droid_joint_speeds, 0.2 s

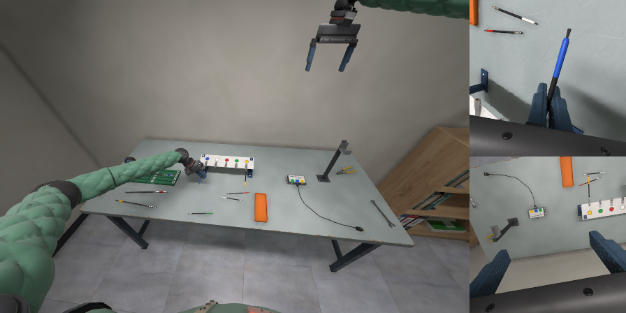R joints 124 47 -107 92 -67 97 -136, 800 -296 741, 0 0 -100, 0 100 0, 110. L joints 55 46 -77 83 98 -57 21, 810 233 104, -1 -53 -85, 5 84 -53, 5. Torso joints 915. Camera 148 3 881, 74 3 -67, 4 -100 0

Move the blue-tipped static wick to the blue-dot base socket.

[0.00, 0.00, 0.00, 0.01, 0.00, 0.00, 0.00, 0.00, 0.37, -0.10, -0.47, 0.18, -0.98, -0.36, 0.87, 1.00, -0.001]
